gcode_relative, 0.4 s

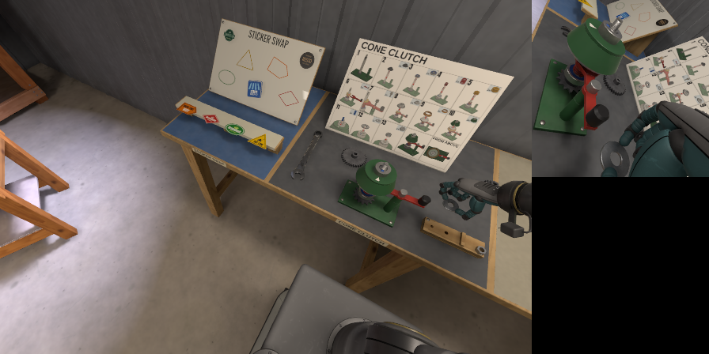R 451 -63 944, -1 1 -100, 62 78 0, 17, tips 14 18 91, 14 58 92, 5 37 55. Base. Camera 1 194 1460, 48 28 -83, 50 -87 0

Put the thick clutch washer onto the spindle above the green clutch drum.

G91 G1 X2.8 Y87.3 Z38.8 A1.3 B0.8 C4.5 S2.8
M100 (middle) 0.0 1.0 -1.5
